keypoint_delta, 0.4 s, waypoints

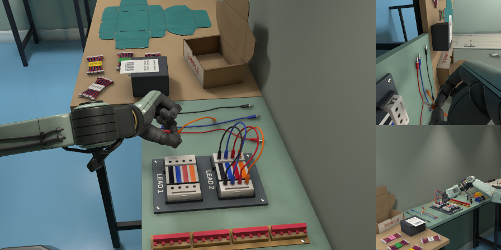R -15 538 625, 75 63 17, -18 -6 98, 0, tips 23 43 129, 26 63 130, 9 54 76, -13 51 68. Base. Camera 633, 0 64 77, 100 -1 0

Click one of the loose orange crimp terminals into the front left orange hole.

R523530474512482506511482506t501507497i501493496m500500500r500500500 B500500500
